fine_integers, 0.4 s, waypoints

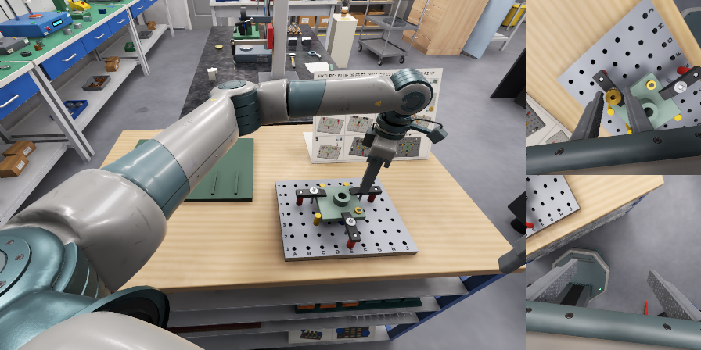R 453 -262 223, 0 0 -100, 0 -100 0, 128. L 648 29 98, 0 0 -100, -100 -5 0, 36. Base. Head 31 45. Camera 126 40 574, 60 36 -71, 51 -86 0
45324,-26191,22321,-31404,3,38,12800,64827,2910,9789,22721,-21687,-55,3647,0,0,0,5395,7837

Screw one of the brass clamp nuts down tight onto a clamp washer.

45332,-26188,22322,-31419,4,36,12800,64841,2987,9789,22711,-21699,-58,47,9,-8,-3,5393,7837
